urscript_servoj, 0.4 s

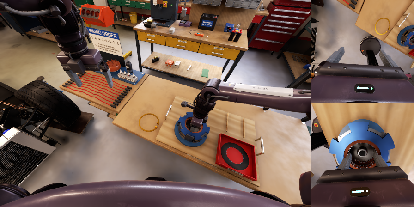R joints 91 45 -113 103 -69 -4 80, 452 -208 96, 0 0 -100, 92 -40 0, 67. L joints 153 39 -135 107 -79 43 143, 451 240 404, 0 0 -100, 0 -100 0, 110. Torso joints 869. Base. Camera 134 2 693, 62 2 -78, 3 -100 0
servoj([1.5955, 0.7898, -1.9688, 1.7988, -1.1965, -0.0719, 1.4000]) # right
rq_move(100) # right
servoj([2.6618, 0.6814, -2.3630, 1.8700, -1.3744, 0.7424, 2.5000]) # left
rq_move(0) # left
set_torso([0.869])
set_base([0.000, 0.000, 0.0000])

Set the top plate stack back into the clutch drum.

servoj([1.5830, 0.7838, -1.9707, 1.7881, -1.1865, -0.0801, 1.3953]) # right
rq_move(86) # right
servoj([2.6630, 0.6839, -2.3631, 1.8729, -1.3743, 0.7411, 2.5009]) # left
set_base([0.000, 0.000, -0.0003])
